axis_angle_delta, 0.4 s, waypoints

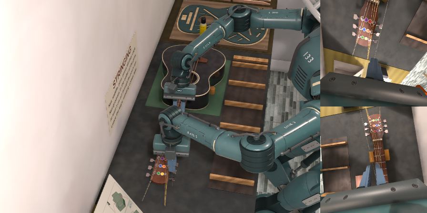R 522 101 847, -3 41 -91, 100 9 1, 13. L 496 340 854, -2 8 -100, -100 -8 1, 0. Base. Camera 284 1339 2086, 17 -71 -69, -98 -22 -2

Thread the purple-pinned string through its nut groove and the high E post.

right position: 0.0 0.2 -0.1; rotation: 0.98 -0.06 0.18 0.2
left position: -0.1 0.0 0.0
base: 0.0 0.0 0.0
